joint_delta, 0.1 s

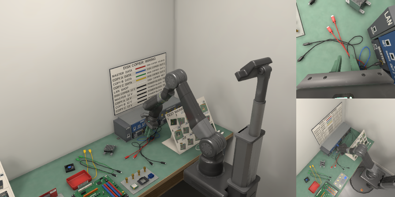R joints -4 46 83 27 47 -92, 587 53 99, 8 35 -93, 98 -22 1, 26. Torso joints 536. Base. Camera -664 1061 1189, 69 -57 -44, -65 -76 -4

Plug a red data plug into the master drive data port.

R450508494506521442500 B500500500
